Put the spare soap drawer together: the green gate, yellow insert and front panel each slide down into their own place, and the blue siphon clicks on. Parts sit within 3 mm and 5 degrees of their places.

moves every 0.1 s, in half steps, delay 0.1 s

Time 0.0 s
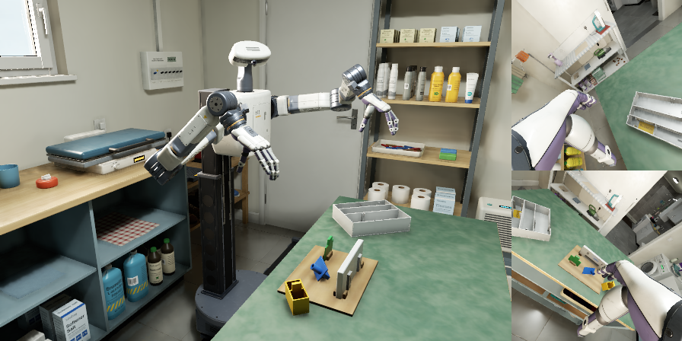C517 R499583517500600500588500453096t515488623i521606624m504606625r487607622l472604602e422589553 L614570601500600500412500547096t515512623i521394624m504394625r487393622l472396602e599551691

hold
B500497499
B500491496
B500481491
B500471487
B500462483
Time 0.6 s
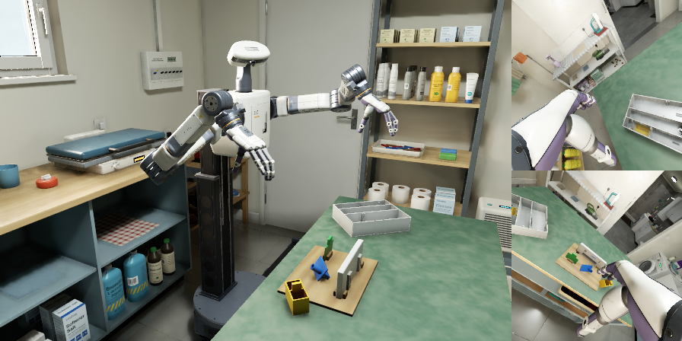C517 R495583513500600499587500452096t515488623i521606624m504606625r487607622l472604602e419589550 L611570595500600500412500548096t515512623i521394624m504394625r487393622l472396602e597551686

B500454480
B501448477
B502441474
B503437472
B505434470
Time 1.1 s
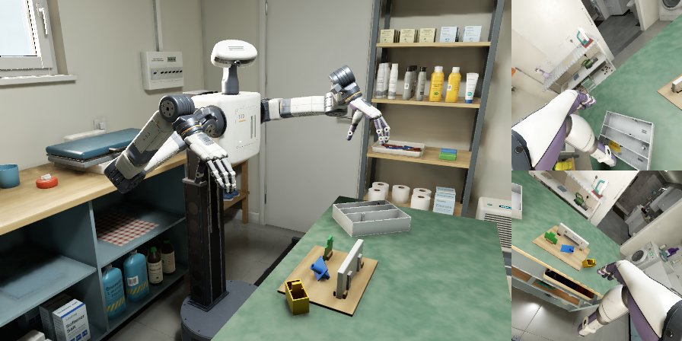C517 R471583490500600500584500445096t515488623i521606624m504606625r487607622l472604602e397589532 L593570564500600500416500555096t515512623i521394624m504394625r487393622l472396602e586551654

B507433470
B508432470
B510433470
B511435471
B511439472
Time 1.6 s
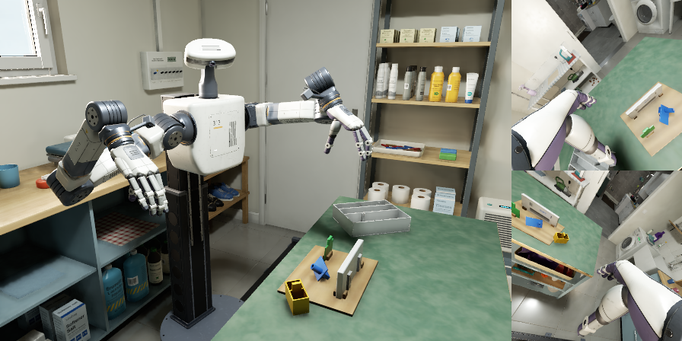C517 R431583455500600500576500435096t515488623i521606624m504606625r487607622l472604602e366589509 L561570512500600500424500565096t515512623i521394624m504394625r487393622l472396602e567551607

B512444474
B512450477
B511458481
B509467485
B507475488
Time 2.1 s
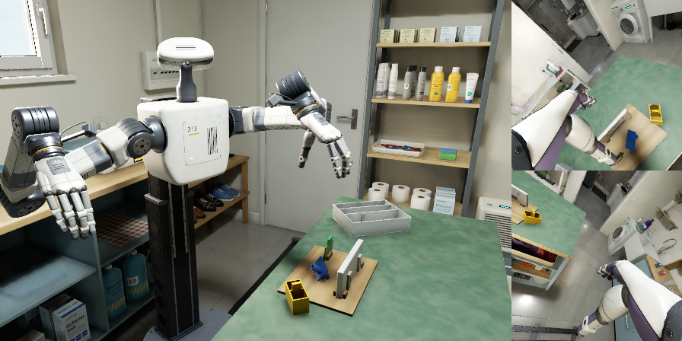C517 R403584431500600500570500429096t515488623i521606624m504606625r487607622l472604602e342589490 L537570477500600500430500571096t515512623i521394624m504394625r487393622l472396602e551551570

B505483492
B503492496
hold
hold
hold
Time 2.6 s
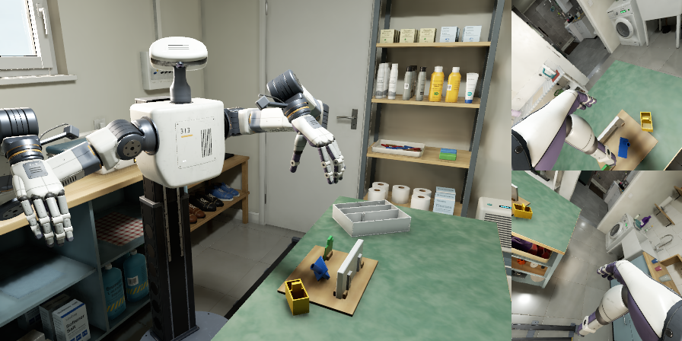C517 R396584427500600500569500427096t515488623i521606624m504606625r487607622l472604602e335589485 L532570470500600500431500572096t515512623i521394624m504394625r487393622l472396602e546551560

hold
hold
hold
hold
hold
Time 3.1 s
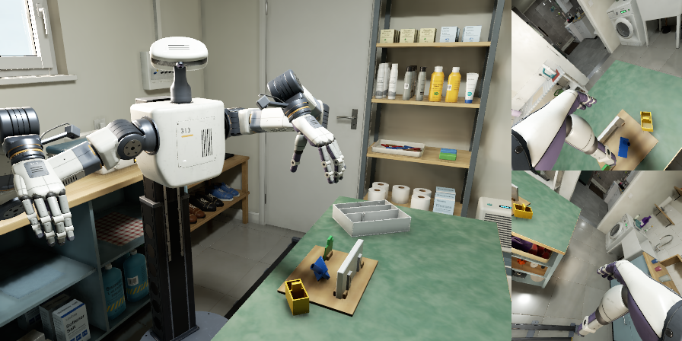C517 R397583427500600500569500427096t515488623i521606624m504606625r487607622l472604602e335589485 L532570470500600500431500572096t515512623i521394624m504394625r487393622l472396602e547551560

hold
hold
hold
Li501500500r500516501l500505502
Li502500500m501500500r500544493l502529507
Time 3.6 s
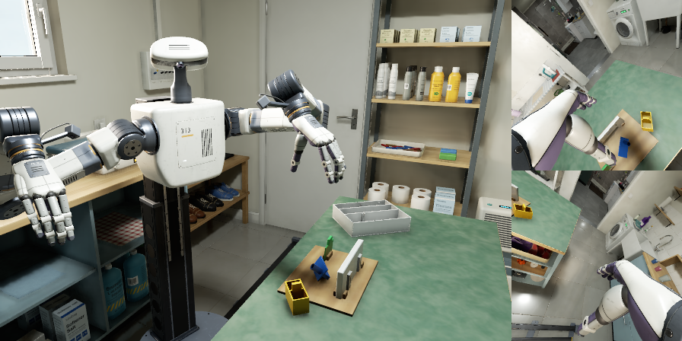C517 R397583427500600500569500427096t515488623i521606624m504606625r487607622l472604602e335589485 L532570470500600500431500572096t515512623i521394624m504394625r487394622l472396602e547551560

Li502500500m502500500r502562465l506558491
Lr503547448l507558463
Lr502519458l505532455
Lr501503482
Ll500499487
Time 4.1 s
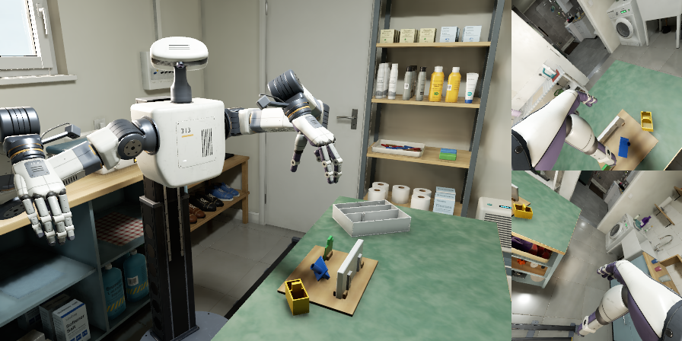C517 R397583427500600500569500427096t515488623i521606624m504606625r487607622l472604602e335589485 L532570470500600500431500572096t515512623i523394624m506394625r490460572l479462568e547551560

L502502501t500497501i501504501m500504500r500500495
L508516513500498500500t500488501i501515501m500512500l500500497
L517536526502494501500m500512500
L529558542501490503500t500488500i500511500m500512500
L537572556501486503500t500489500i500511500m500512500
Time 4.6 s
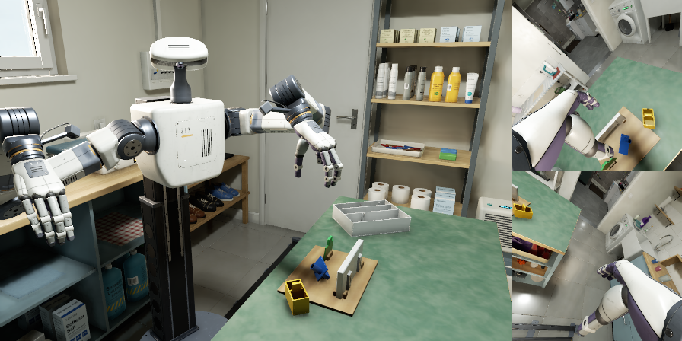C517 R397583427500600500569500427096t515488623i521606624m504606625r487607622l472604602e335589485 L535575474500600501429499570079t515501624i524409625m506405625r490460566l478461560e549554562

L542580561501486503500t500487500i500512500m500512500
L541584563503486503500t500487500i500511500m500512500
L541584563503486503500t500489500i500512500m500512500e530544564
L541584563503484503500t500490500i500512500m500512500e527540567
L541582563503484503500t500491500i500506500m500512500e523540568
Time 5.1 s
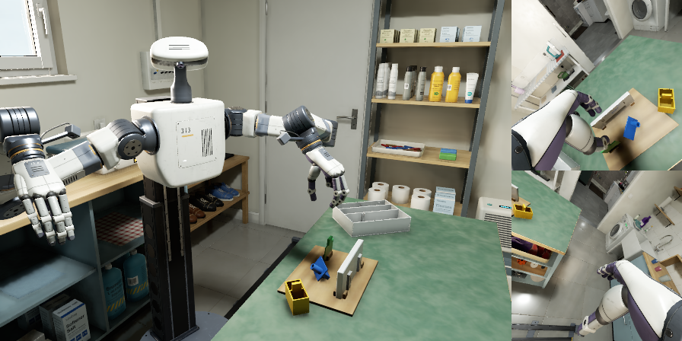C517 R397583427500600500569500427096t515488623i521606624m504606625r487607622l472604602e335589485 L546597491497600502420497560042t515483624i524427626m506425625r490460566l478461560e558567578

L540580561503486503500t500490500i500506500m500505500e516540562
L534576552501488503500t500497500m500504500e512534556
L527572542501490503500t500496500
L515560526502494501500t500493499i499505499m500505499
L506552514t500498500i499500500m501501500
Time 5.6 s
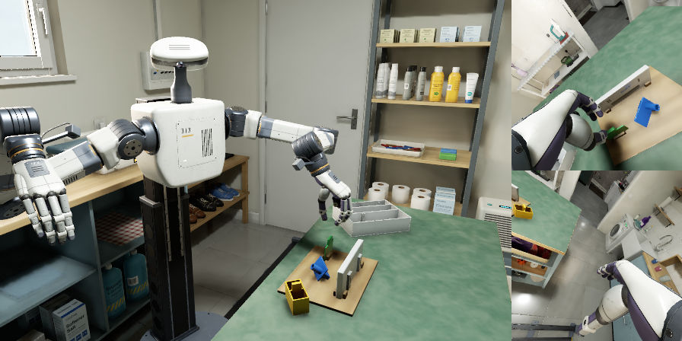C517 R397583427500600500569500427096t515488623i521606624m504606625r487607622l472604602e335589485 L554617505494600503414494551024t515474625i524435626m506434625r490460566l478461560e562577594

L503536505i500499500
L499522502t500502500m500499500
L500510500
hold
L500502500
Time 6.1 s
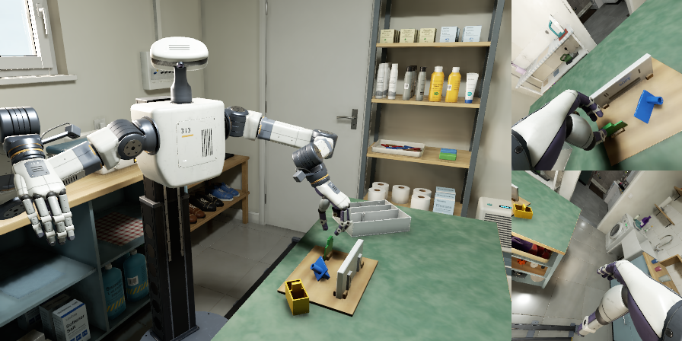C517 R397583427500600500569500427096t515488623i521606624m504606625r487607622l472604602e335589485 L555624506495600503414494550022t515472624i524435626m506435625r490460566l478461560e562581597

hold
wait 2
L497514501
L496528501498498499500
L496534501
L497528501t500495500i500505500m500504500
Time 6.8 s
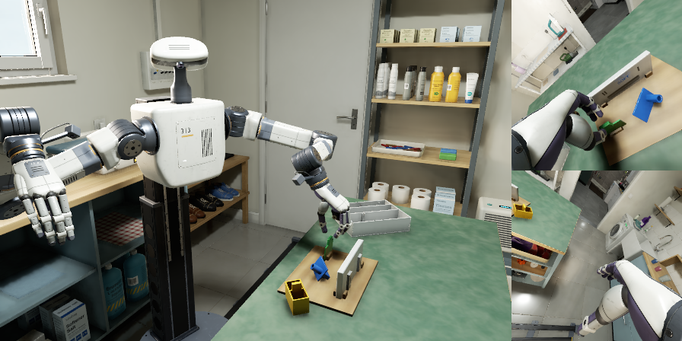C517 R397583427500600500569500427096t515488623i521606624m504606625r487607622l472604602e335589485 L554627506495600503414494550022t515472624i524435626m506435625r490460566l478461560e562583597

L499522502
L500514500i500506500m500504500
Lt500496500i500506500m500505500
Li500506500
Lt500497500i500506499m500505500
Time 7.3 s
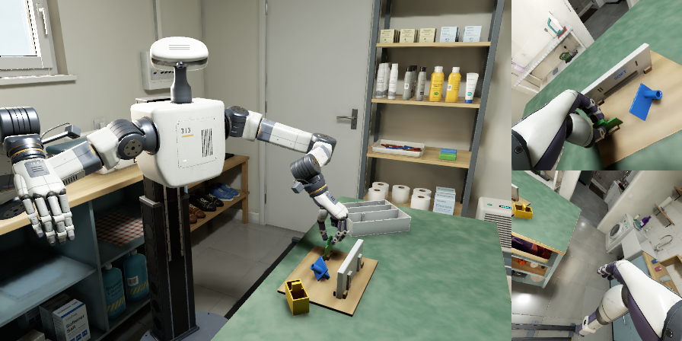C517 R397583427500600500569500427096t515488623i521606624m504606625r487607622l472604602e335589485 L554632506495600503413494550012t515467624i524440626m506439625r490460566l478461560e561585597

Lt500496500i500506499m500505500
Lt500501500i500501500m500505500
Lt500499500i499501500m500501500
L500496500t500493498i499503499m500501499r500500499l501500499
L500474500t501488497i499504498m500502498r500500497l501500497
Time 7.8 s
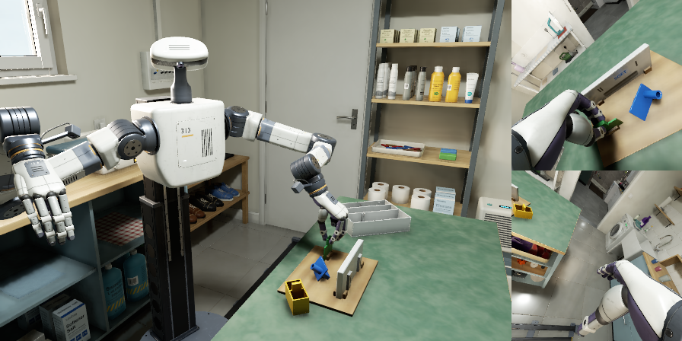C517 R397583427500600500569500427096t515488623i521606624m504606625r487607622l472604602e335589485 L554632506495600502413494550006t515467625i524446626m506446626r490460566l478461560e561585597

L501448503t501490497e507472498
L508428509501496498500t501490497i499505498m500505498r500500497l501500497e510464503
L521424521503490499500t501491497r500500497l501499497e510462509
L544448547504480499500e510470528
L566474571505470497500r500500497l500500498e510482549
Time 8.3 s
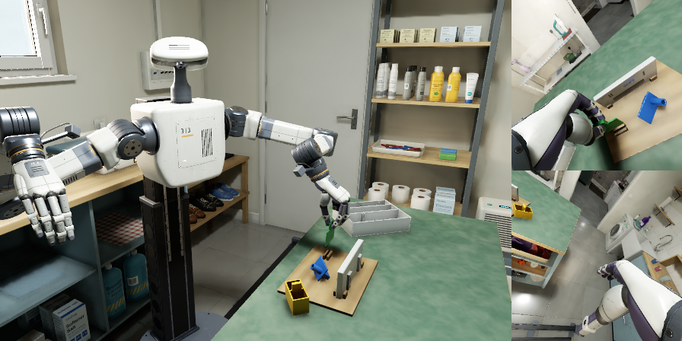C517 R397583427500600500569500427096t515488623i521606624m504606625r487607622l472604602e335589485 L556619508495600503412495547004t515464624i524446625m507445625r490460562l479461556e563579598

L577488583505464497500l500500498e508490561
L581492584506462495500r500499497l500500498e506488556
L579494583508462496500e504490556
L579494583508462496500e501492551
L578494581505462497500r500499498l500499499e500488548
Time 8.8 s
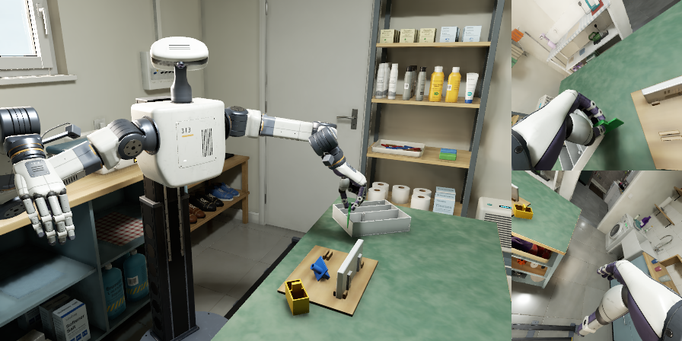C517 R397583427500600500569500427096t515488623i521606624m504606625r487607622l472604602e335589485 L573614527497600506402496520004t515464624i524446625m507445625r490460558l479460553e565575613

L574496578505464497500
L570496572506468495500
L558500562505472497500r499499499l500499499
L543510545505480497500
L527522527503488499500
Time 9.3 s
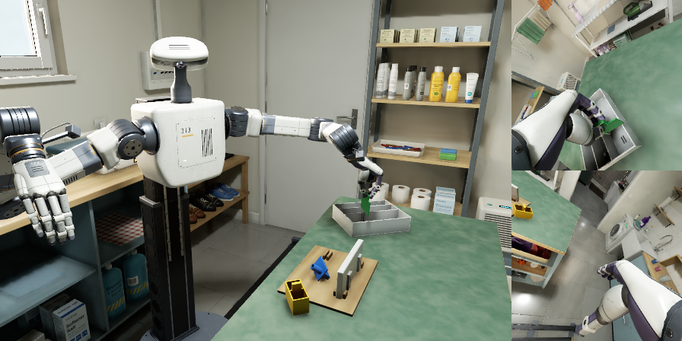C517 R397583427500600500569500427096t515488623i521606624m504606625r487607622l472604602e335589485 L595613550496599510401498485004t515464624i524446625m507445625r490458556l478459551e564573624

L513524512501494498500
L505520506
L500510500
hold
hold
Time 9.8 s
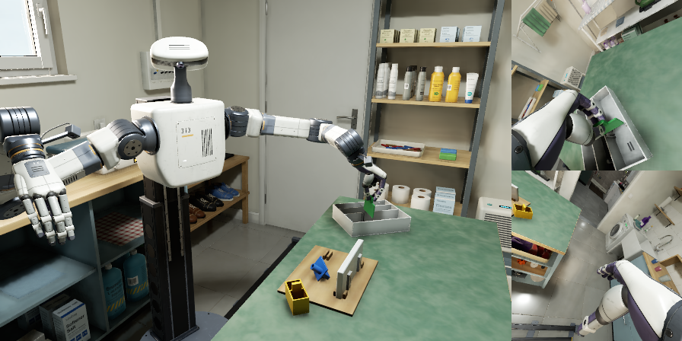C517 R397583427500600500569500427096t515488623i521606624m504606625r487607622l472604602e335589485 L598618554497599511402499479004t515464624i524446625m507445625r490458556l478459551e564574626

L498504499505496497500
L497506497509494497500
L497508495
L501510498
L501512498
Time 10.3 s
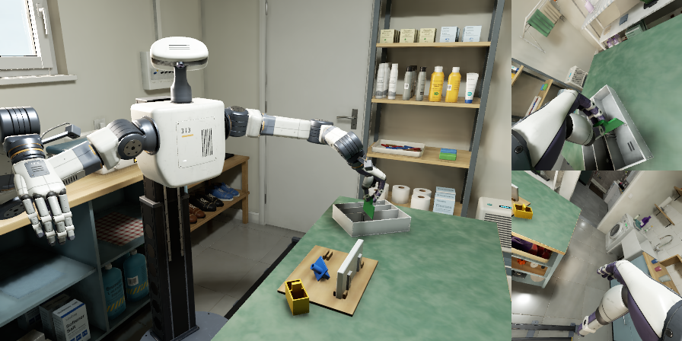C517 R397583427500600500569500427096t515488623i521606624m504606625r487607622l472604602e335589485 L598619553498599515403501476004t515464624i524446625m507445625r490458556l478459551e564575623

L501512498
L501510498498500499500
L499510502496500499500
L498510508489500496500
L498510512484500497500
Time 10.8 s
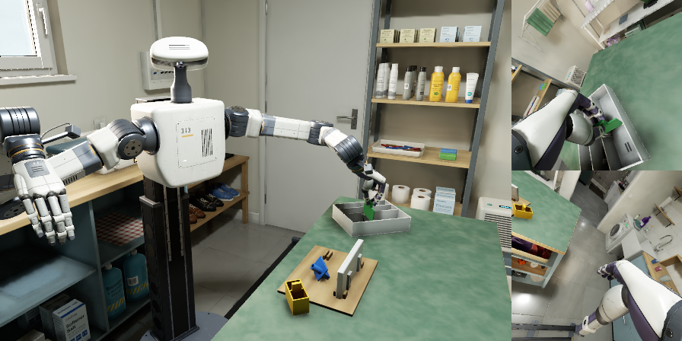C517 R397583427500600500569500427096t515488623i521606624m504606625r487607622l472604602e335589485 L598622553498599513403502476004t515464624i524446625m507445625r490458556l478459551e564576624

L498506512488500498500
hold
hold
hold
hold
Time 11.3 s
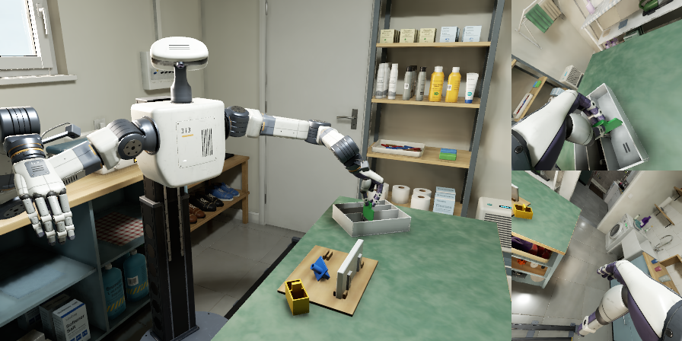C517 R397583427500600500569500427096t515488623i521606624m504606625r487607622l472604602e335589485 L598623555500600505403501476004t515464624i524446625m507445625r490458556l478459551e563577629

L499514502496500501500
L501528503493502502500e497498516
L501538503e497506510
L502538501497500501500e497512503
L498534499e497512501
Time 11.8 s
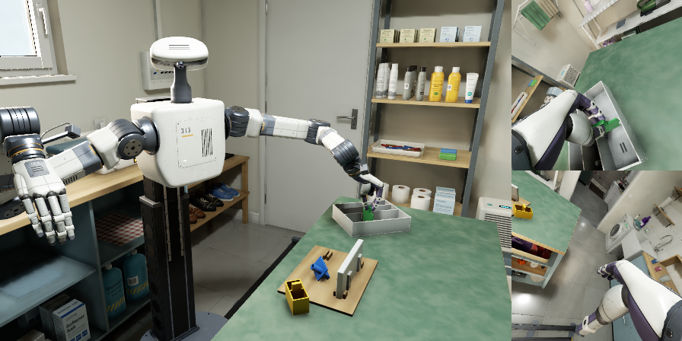C517 R397583427500600500569500427096t515488623i521606624m504606625r487607622l472604602e335589485 L598627555499600503403500477004t515464624i524446625m507445625r490458556l478459551e563577631

L500520500t502491498m499506497r500499500e499502502
L500510500e500502500
hold
hold
hold
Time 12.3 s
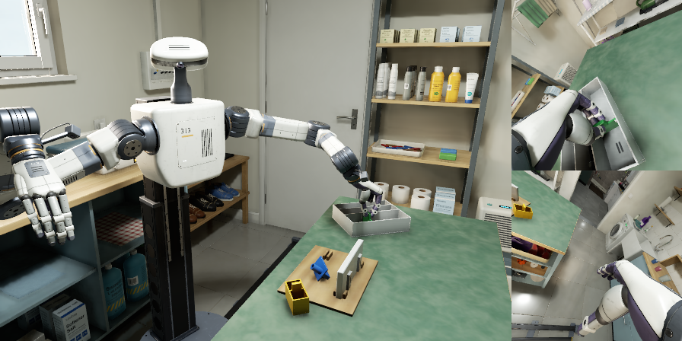C517 R397583427500600500569500427096t515488623i521606624m504606625r487607622l472604602e335589485 L598633555499600502403499477004t515465625i524446625m506445625r490457556l478459551e562579631

Lt501493498i499503499m500504498
Lt500498500i500501500m500501500
L500500500t500501500i500499500m500499500
Lt500503500i500497500m500497500
Lt500505500i500495500m500495500
Lm500496500
Lt500501500i500496500m500497500r500502503l500500502
Lm500498500r500503504l500501503
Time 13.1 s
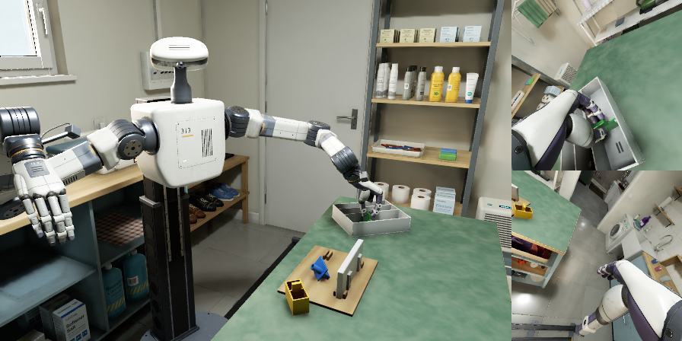C517 R397583427500600500569500427096t515488623i521606624m504606625r487607622l472604602e335589485 L598633555499600502403499477014t515470625i525441626m506440626r490457556l478459551e562579631

L500496500t500501500i499495500m500496500r500502506l501502506
L501478498l500501503
L499454496t500503500i500496500m500496500
L492438487500506500500i500498500m500498500r500500502l500500502
L480436471500514500500r500500502
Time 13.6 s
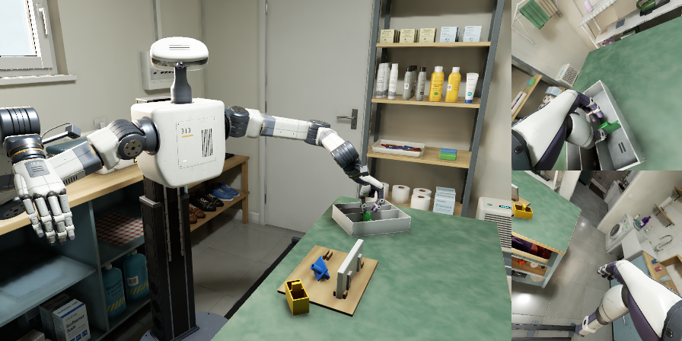C517 R397583427500600500569500427096t515488623i521606624m504606625r487607622l472604602e335589485 L598627554499600502403499477021t515471625i524435626m506435626r490460562l478460556e562578631

L461458444502524501500r500500502
L445482422504532501500r500500502l501500502e508498452
L437498411504538501500r500500502e507502444
L437500411502538501500e504504439
L435500413502538501500e502504438
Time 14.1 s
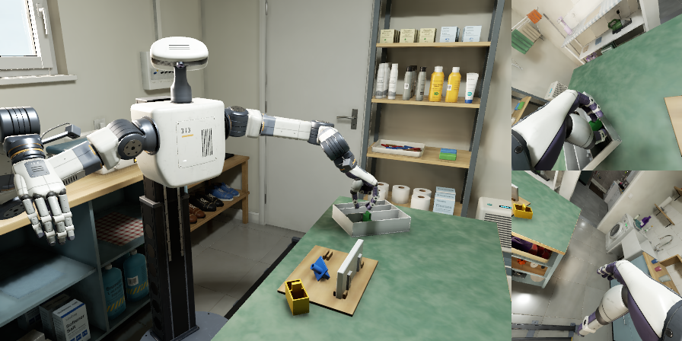C517 R397583427500600500569500427096t515488623i521606624m504606625r487607622l472604602e335589485 L587619539499600504400499500022t515472625i524434626m506435626r490460566l479460559e564576621

L437498413504538501500
L437498413503538503500
L437498411501538503500
L437498411501538503500
L437498413502538501500e488498431
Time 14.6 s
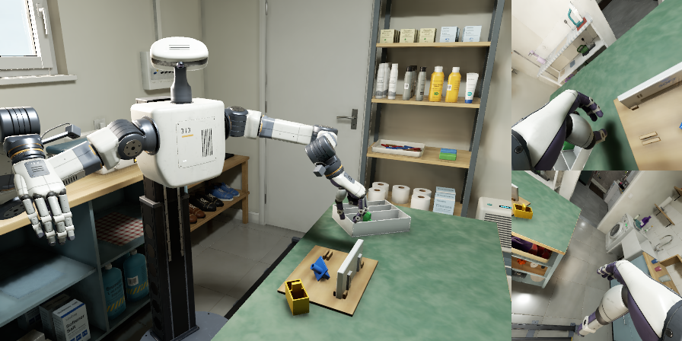C517 R397583427500600500569500427096t515488623i521606624m504606625r487607622l472604602e335589485 L568619513500600507408497539022t515472625i524434626m506435626r490460566l479460559e564577602

L437498413502538501500e485496433
L437498413502538501500e481496431
L437500413501538503500e478496430
L437498411501538503500
L437496411502538501500
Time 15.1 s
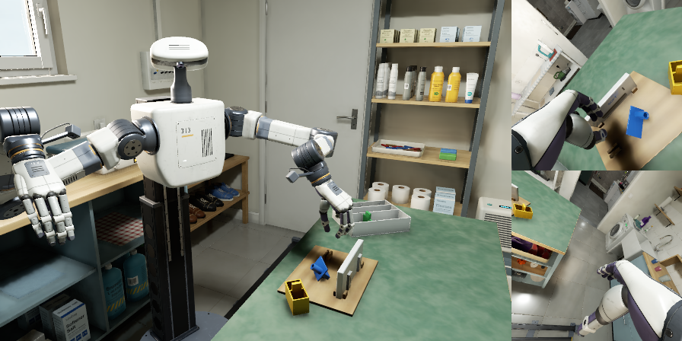C517 R397583427500600500569500427096t515488623i521606624m504606625r487607622l472604602e335589485 L551619489501600510427494568022t515472625i524434626m506435626r490460566l479460559e559577583

L436498411502538501500
L437498413501538503500
L437498413501538503500e456492432
L437498413502538501500e450486430
L438500416502538501500
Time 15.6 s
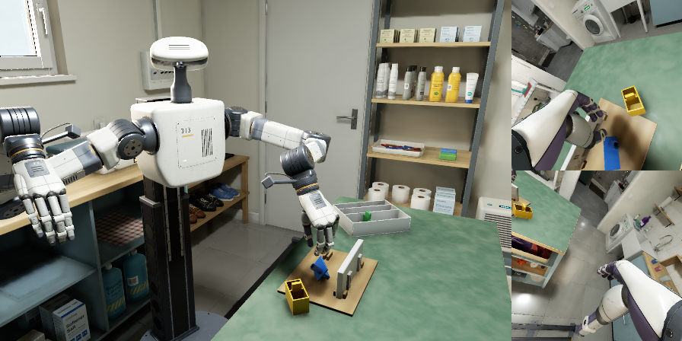C517 R397583427500600500569500427096t515488623i521606624m504606625r487607622l472604602e335589485 L534618466504599512456491589022t515472625i524434626m506435626r490460566l479460559e549575563

L444504424502534501500
L453510435499528502500
L469526459499520502500
L485538481500512500500
L495534494
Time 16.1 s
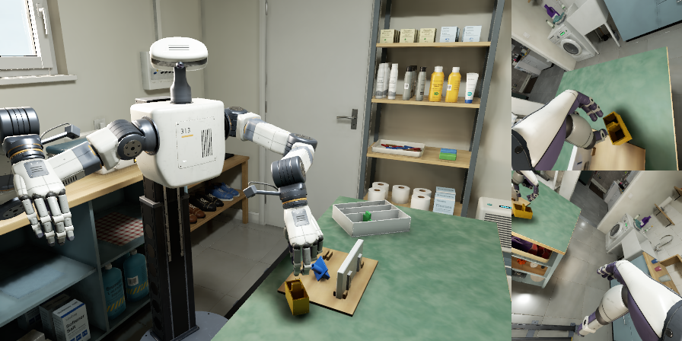C517 R397583427500600500569500427096t515488623i521606624m504606625r487607622l472604602e335589485 L522622449506599512481489598022t515472625i524434626m506435626r490460566l479460559e535575548

L500520500
L502510501
L502504501
hold
hold
L501514503
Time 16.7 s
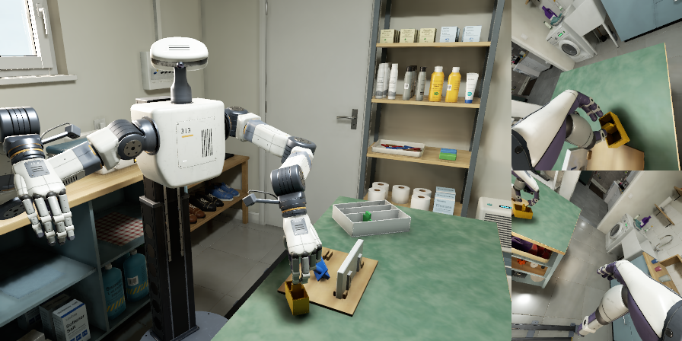C517 R397583427500600500569500427096t515488623i521606624m504606625r487607622l472604602e335589485 L522626449506599512482490598022t515472625i524434626m506435626r490460566l479460559e534578548

L503528505497500501500
L503534505
L503528503t500493500i500506500m500506500
L499520502
L500512500t500493500i500506500m500506500
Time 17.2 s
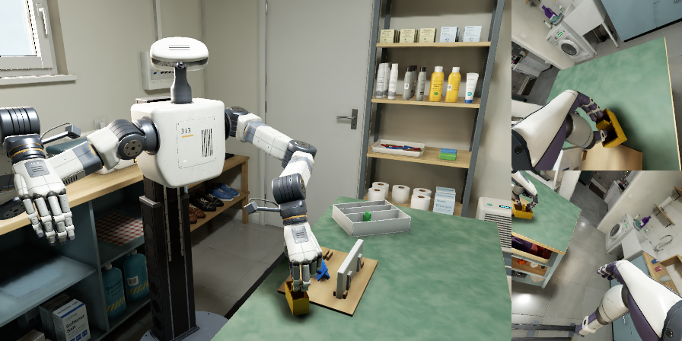C517 R397583427500600500569500427096t515488623i521606624m504606625r487607622l472604602e335589485 L522631450506599511482491598022t515472625i524435626m506435626r490460566l479460559e534582549

L500506500t500494500i500506500m500506500
Lt500494500i500506500m500506500
Lt500494499i500506499m500506499
Lt500495498i499502499m500502499
L500502500t501490496i499503498m499503497r500500498l500500499
